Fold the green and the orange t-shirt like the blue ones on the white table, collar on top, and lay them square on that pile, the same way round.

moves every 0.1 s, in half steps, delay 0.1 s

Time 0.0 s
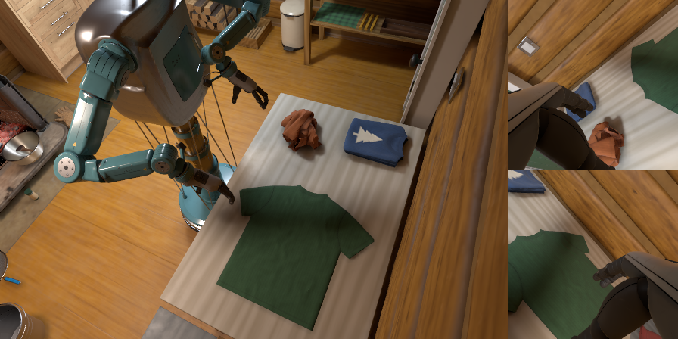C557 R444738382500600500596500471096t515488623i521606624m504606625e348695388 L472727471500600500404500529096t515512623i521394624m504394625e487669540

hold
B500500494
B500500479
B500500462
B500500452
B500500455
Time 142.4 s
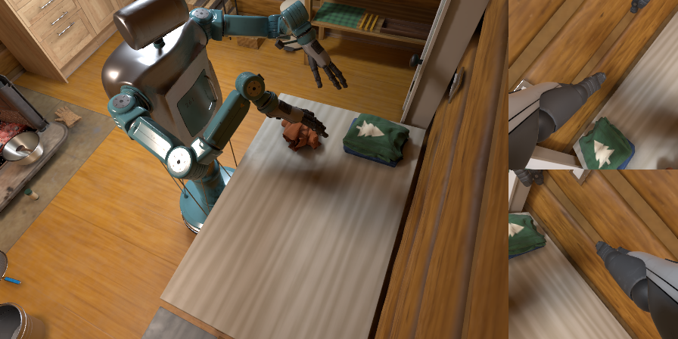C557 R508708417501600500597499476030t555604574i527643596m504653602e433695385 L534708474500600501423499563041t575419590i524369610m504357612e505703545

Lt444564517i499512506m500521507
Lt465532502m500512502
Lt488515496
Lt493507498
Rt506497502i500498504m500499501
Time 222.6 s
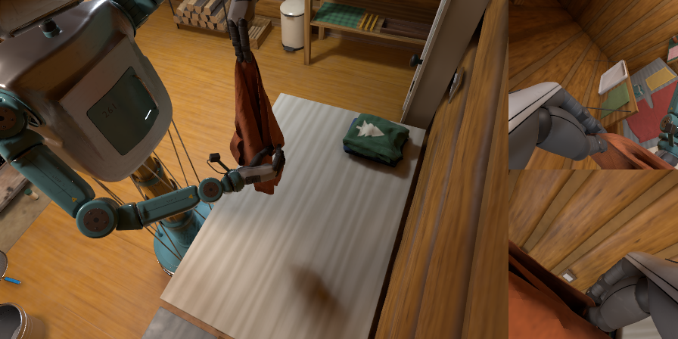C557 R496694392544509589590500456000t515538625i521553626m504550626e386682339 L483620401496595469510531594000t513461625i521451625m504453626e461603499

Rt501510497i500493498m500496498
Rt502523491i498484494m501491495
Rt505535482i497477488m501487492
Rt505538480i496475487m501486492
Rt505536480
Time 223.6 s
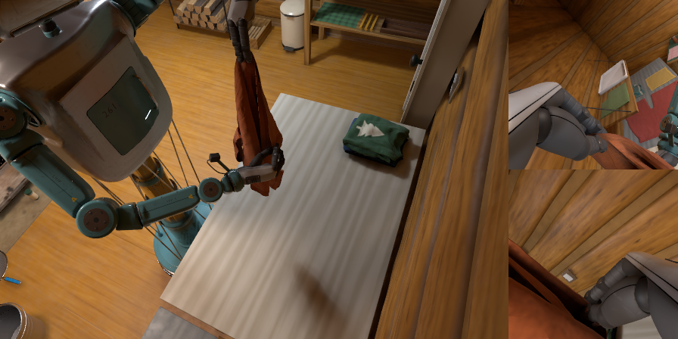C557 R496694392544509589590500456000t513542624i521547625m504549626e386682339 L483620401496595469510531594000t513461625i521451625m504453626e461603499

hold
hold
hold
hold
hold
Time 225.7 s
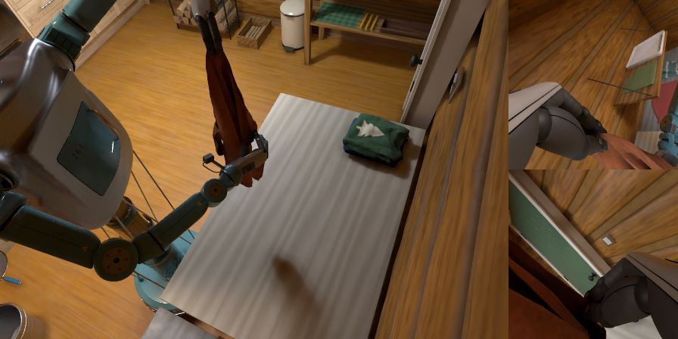C557 R480694407501509600600499499000t513542624i521547625m504549626e402682312 L465620408510595470469531590000t514461625i522450625m504453626e406603490

B496460550
B496469539
Ri496477487 B497479527
B498489513
hold
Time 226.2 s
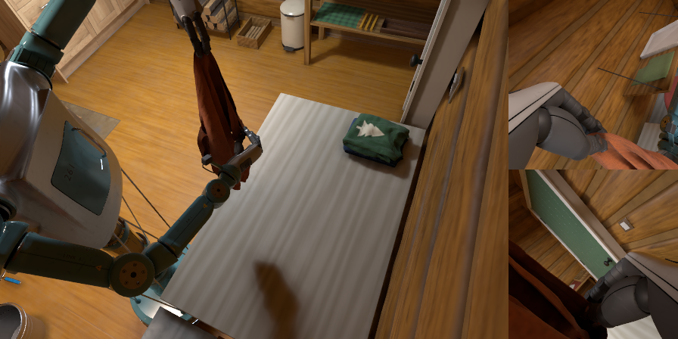C557 R474694409486509599599499514000t513542624i522547625m504549626e412682304 L459620409514595472455531584000t514461625i522450626m504453626e385603479

hold
hold
hold
hold
hold
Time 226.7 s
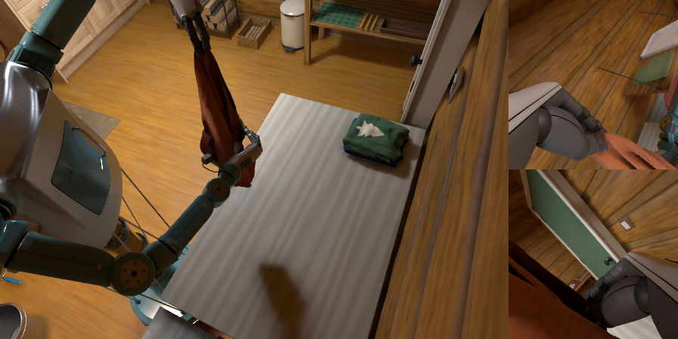C557 R474694410486509599599500514000t513542624i522547625m504549626e413682303 L459620410514595472455531584000t514461625i522450626m504453626e385603478

hold
hold
hold
hold
hold
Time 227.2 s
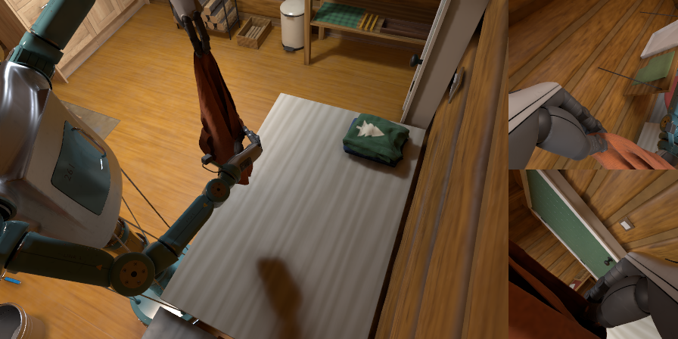C557 R474694410486509599599499514000t513542624i522547625m504549626e413682303 L459620409514595472455531584000t514461625i522450626m504453626e385603478

hold
hold
hold
hold
hold
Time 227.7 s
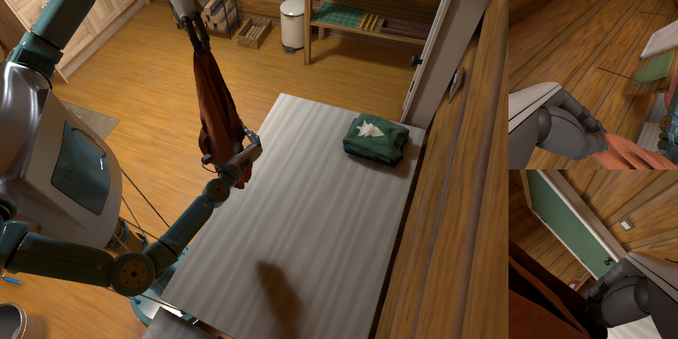C557 R474694410486509599599500514000t513542624i522547625m504549626e413682303 L459620409514595472455531584000t514461625i522450626m504453626e385603478

hold
hold
hold
hold
hold
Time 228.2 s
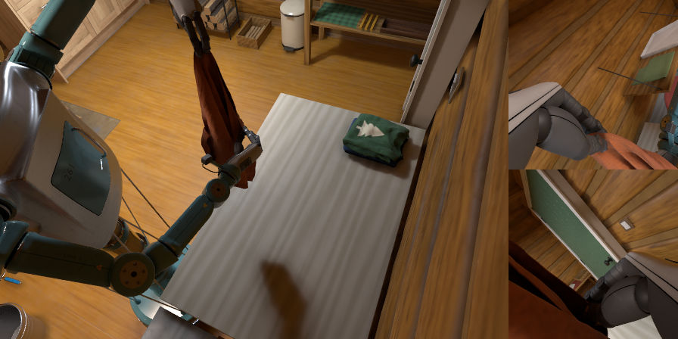C557 R474694410486509599599499514000t513542624i522547625m504549626e413682303 L459620409514595472455531584000t514461625i522450626m504453626e385603478

hold
hold
hold
hold
hold
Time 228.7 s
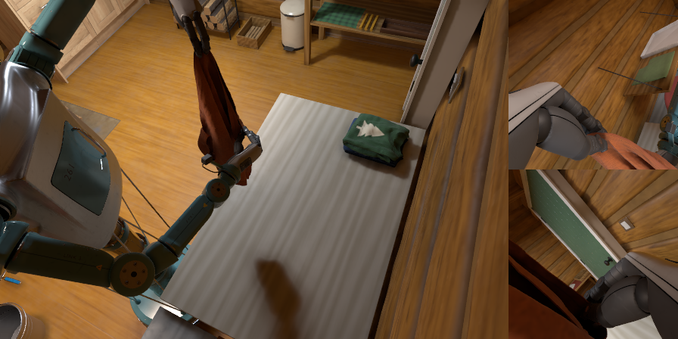C557 R474694410486509599599499514000t513542624i522547625m504549626e413682303 L459620409514595472455531584000t514461625i522450626m504453626e385603478

hold
hold
hold
hold
hold
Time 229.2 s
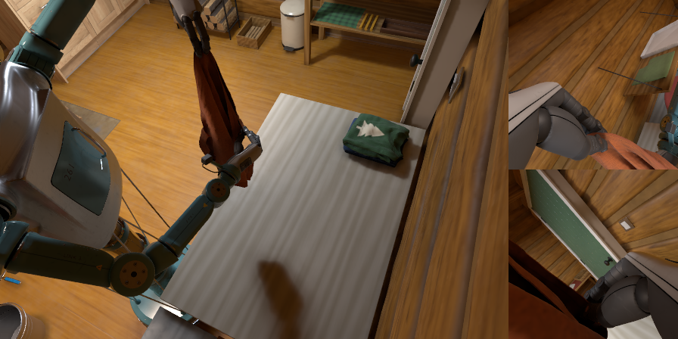C557 R474694410486509599599499514000t513542624i522547625m504549626e413682303 L459620409514595472455531584000t514461625i522450626m504453626e385603478

hold
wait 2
R502498492497502497500 L497500495500498500500
R504494484494506492500 L495498488500496502500
R505490472488510489500 L492498482500494502500
R506488465487514487500 L490498475499492504500
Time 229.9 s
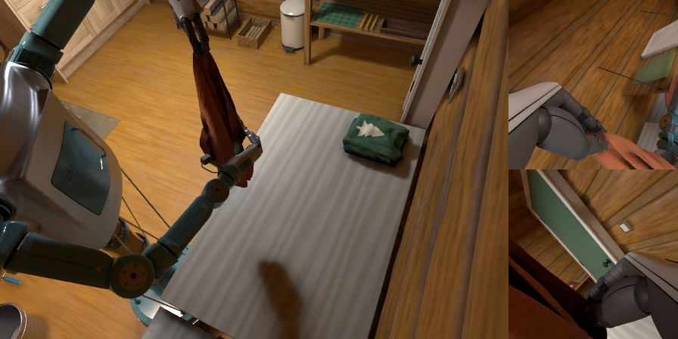C557 R474694408488511599599497512000t513542624i522547625m504549626e413682301 L458620408514595472454531583000t514461625i522450626m504453626e384602478

R510484457483516484500 L488498472499492504500
R511482455482516481500 L487496470499490504500
R511480453480516481500 L487498470499490504500
R511480453479516483500 L485498468499490506500
R511480453477516484500 L485498468499490504500
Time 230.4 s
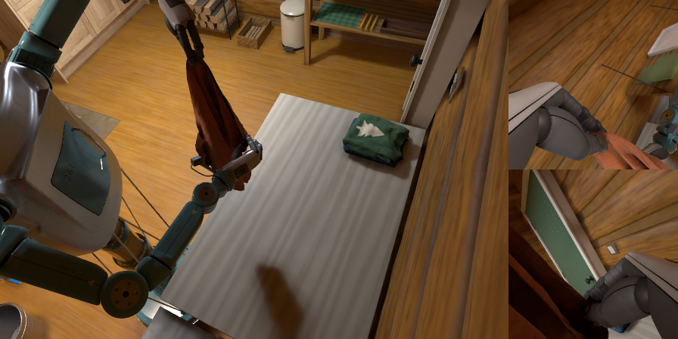C557 R477690397505527596599483500000t513542624i522547625m504549627e413678291 L455619401513595473446530579000t514461625i522450626m504453626e383599477

R514478452477516486500e514456460 L487498468497490503500e491474487
R514478452477516486500e513452462 L487496468497490503500
R516474452477516486500 L487496468499488506500
R516472452478514489500 L487498468499488506500
R516472452478512490500 L487498470499490504500
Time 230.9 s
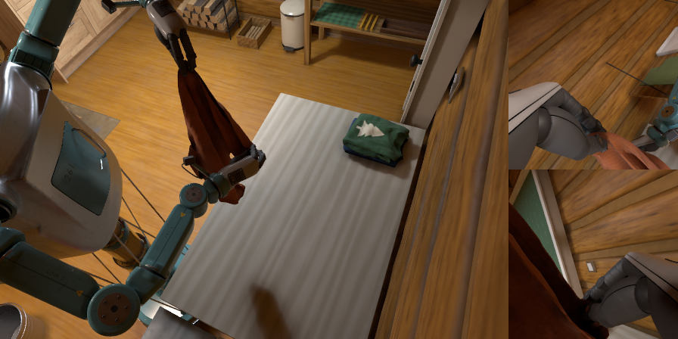C557 R481685386522543588595470491000t513543624i522547625m504549627e415668281 L452619393512595472439529574000t514461625i522450626m504453626e381592473

R518472453476512490500 L485498470499490504500
R518470453475512492500 L485496468499490504500
R516470452475512492500 L485498468499490504500
R516468452475512494500e503448478 L487498468499490504500
R518466453476510496500e503446480 L487498470499490506500
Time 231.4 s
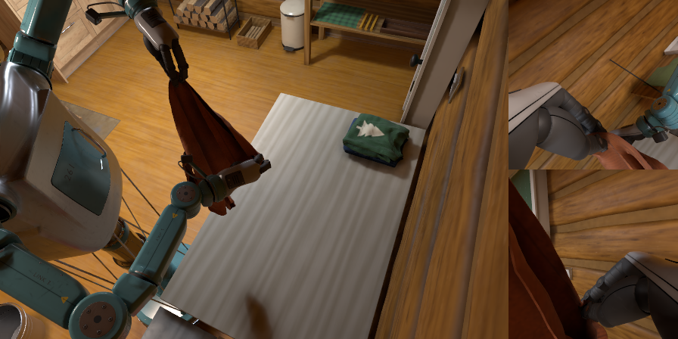C557 R487678371537559572590458487000t513543624i522547625m504550627e417656274 L448618384511596473430527566000t514461625i522450626m504453626e379586468

R518464451476508496500e500448482 L487498470499490506500
R516464450476508498500e498446481 L487498468499490504500
R516460450476508498500 L487496468499490504500
R516460452476508498500 L485496468497490503500
R515460454475506500500m502484490 L485498470497488503500
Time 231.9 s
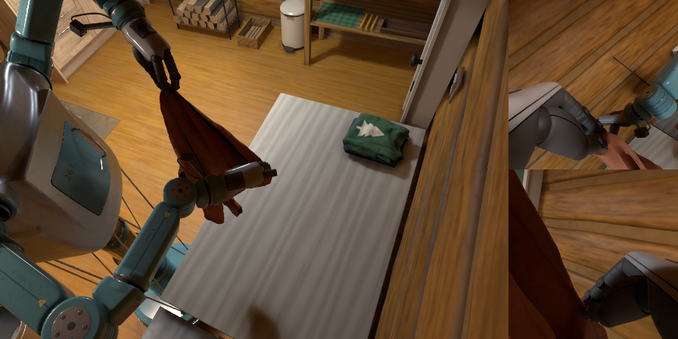C557 R491669357545571554588453490000t513543624i522547625m504550627e416642268 L444618376509596472423524559000t514461625i522450626m504453626e377579461

R516460452477504503500 L487498470499488504500
R516458452479502503500 L487496468499490506500e485474461
R514456452479502503500 L487498468499490506500e486476464
R513456454479502503500 L487496468499490504500e491482469
R511456455479500503500 L485498470499490504500e496488472
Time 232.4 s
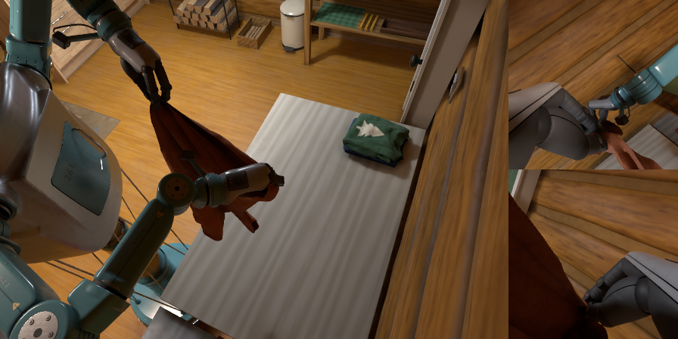C557 R495658344545581537588453497000t513543624i522547625m503550627e414631264 L441617368508596472417522551000t514461625i522450626m504453626e373573452

R511456455478500505500 L485498470499490504500e494490472
R509454455478498505500 L485498468499490504500e496490472
R507454454480496506500 L487496468499490504500e500494475
R506456456482494506500 L487496468499490506500e504496476
R506456456482494506500 L487498468499490506500e506498477
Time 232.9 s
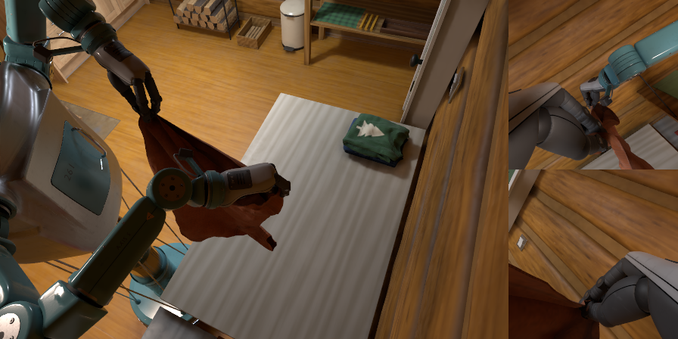C557 R498648333542588522590456505000t513544624i522547625m503550627e410621262 L437617360507596472412519544000t514461625i522450626m504453626e372570445

R506454458480492506500 L487498470499488504500e508498477
R504456458480490506500 L485498470497488503500e507500479
R502458457482488506500 L485498470497490503500e510502478
R500458457484488506500 L487498468499490506500e510504476
R500458457484488506500 L487498468499490506500e512504474
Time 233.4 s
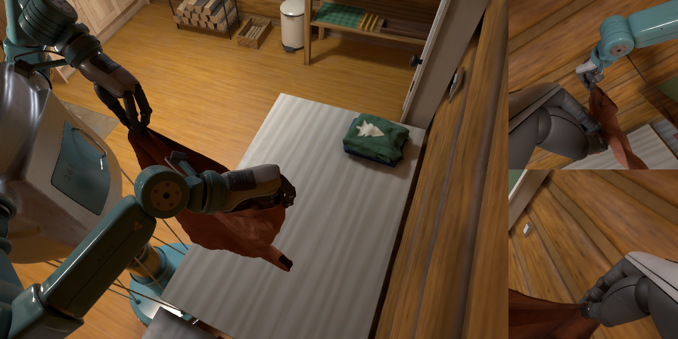C557 R499635320535593509591464521000t513544624i522547625m503550627e408615261 L433616351506595471407516534000t514461625i522450626m504453626e374570439

R500460459484486506500 L487498468499490504500e510504476
R499460461486484507500 L485498470499490504500e505500472
R497460460486482505500 L485498470499490504500e505502470
R495460460487480503500 L485496470499490506500e509504471
R495464460487478503500 L487498470499490506500e505502470
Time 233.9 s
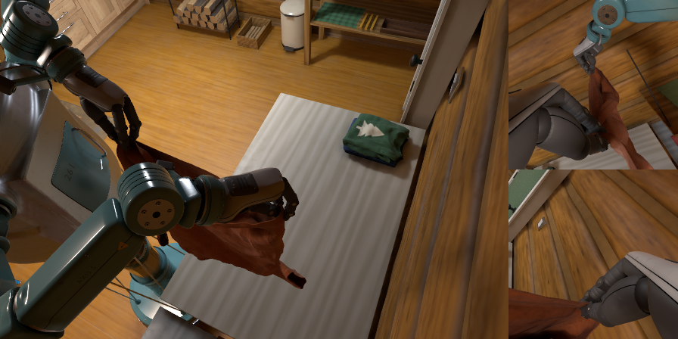C557 R498625309529596502589472537000t513544624i522548625m503550627e406611261 L430616342505595470404513525000t514461625i522450626m504453626e377571431

R496466464489480503500 L489498471499490504500e501502469
R495470470489482502500 L488498474499492504500e502502474
R495478476491486502500 L488500481499494504500e505504481
R498484483494490501500 L491498486500496502500e507504487
R500492490 Le504504493
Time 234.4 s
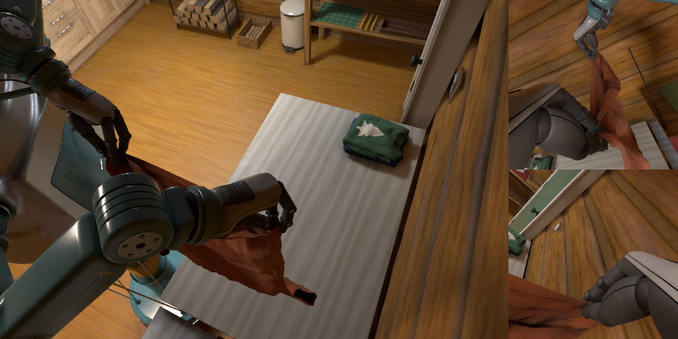C557 R497616300527596497581479554000t513544624i522548625m503550627e406608263 L427615335503595470402509517000t514461625i522450626m504453626e378571425

R501498496498498500500 L500500498500498500500
L500500502
R502500500
hold
hold
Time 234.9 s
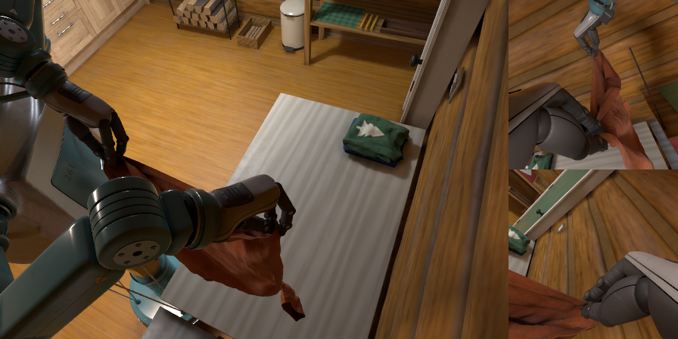C557 R496615299527596497580479557000t513544624i522548625m503550627e406608263 L426615334504595470402509516000t514461625i522450626m504453626e378572423

hold
hold
hold
hold
hold
